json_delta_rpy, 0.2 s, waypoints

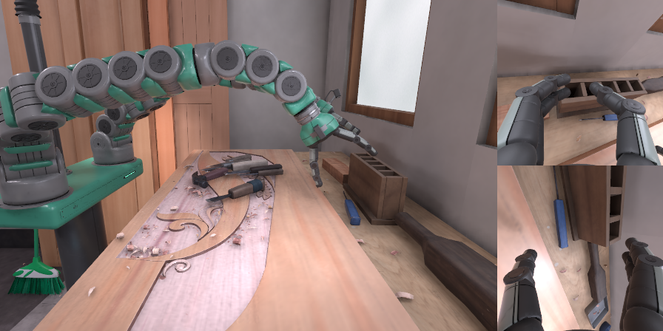R 930 -253 145, 60 4 -80, 80 -6 60, 126, tips 0 -76 145, 12 74 146, -12 74 147. L 1008 -29 198, 80 -29 -53, -20 -95 23, 28, tips 0 23 145, 12 -22 147, -12 -22 146. Camera 756 -955 333, -9 96 -26, 100 9 -1

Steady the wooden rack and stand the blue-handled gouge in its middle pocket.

{"right": {"position": {"x": -6.2, "y": 6.3, "z": -9.7}, "rotation": {"roll": -10.8, "pitch": 3.5, "yaw": 13.6}, "thumb": {"thumb_x": 0.0, "thumb_y": 1.0, "thumb_z": -0.3}, "index": {"index_x": 0.0, "index_y": -0.1, "index_z": 0.1}, "middle": {"middle_x": 0.0, "middle_y": 0.5, "middle_z": 0.1}}, "left": {"position": {"x": -3.6, "y": 18.3, "z": -19.6}, "rotation": {"roll": 1.4, "pitch": 5.4, "yaw": 3.8}, "thumb": {"thumb_x": 0.0, "thumb_y": -0.3, "thumb_z": 0.3}, "index": {"index_x": 0.0, "index_y": 1.1, "index_z": -0.5}, "middle": {"middle_x": 0.0, "middle_y": 0.3, "middle_z": 0.2}}}
